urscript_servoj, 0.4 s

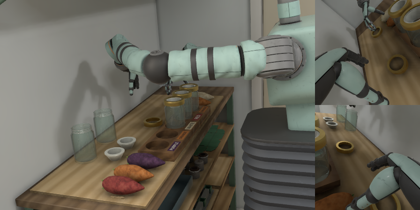R joints 37 55 -13 80 126 -93 13, 514 -298 89, -30 42 -86, 81 59 0, 81, tips 13 -10 103, 18 88 105, 3 89 106. L joints 88 34 -63 64 125 -77 -13, 589 10 180, 0 0 -100, -21 98 0, 80, tips 13 8 104, 18 -84 106, 3 -86 106. Torso joints 258. Base. Camera -17 1247 539, 37 -88 -30, -93 -36 -9
servoj([0.6412, 0.9573, -0.2316, 1.3957, 2.1959, -1.6205, 0.2195]) # right
rq_move(0) # right
set_thumb([0.013, -0.010, 0.103]) # right
set_index([0.018, 0.088, 0.105]) # right
set_middle([0.003, 0.089, 0.106]) # right
servoj([1.5371, 0.6007, -1.0924, 1.1220, 2.1894, -1.3367, -0.2290]) # left
rq_move(1) # left
set_thumb([0.013, 0.008, 0.104]) # left
set_index([0.018, -0.084, 0.106]) # left
set_middle([0.003, -0.086, 0.106]) # left
set_torso([0.258])
set_base([0.000, 0.000, 0.0000])

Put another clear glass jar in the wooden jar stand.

servoj([0.7145, 0.9339, -0.2453, 1.3334, 2.0280, -1.6399, 0.0064]) # right
rq_move(1) # right
set_thumb([0.012, -0.010, 0.104]) # right
set_index([0.018, 0.089, 0.104]) # right
set_middle([0.003, 0.090, 0.106]) # right
servoj([1.5428, 0.6391, -1.1056, 0.8993, 2.2129, -1.3320, -0.2947]) # left
rq_move(0) # left
set_thumb([0.013, 0.008, 0.105]) # left
set_index([0.017, -0.086, 0.105]) # left
set_base([0.000, 0.000, 0.0001])
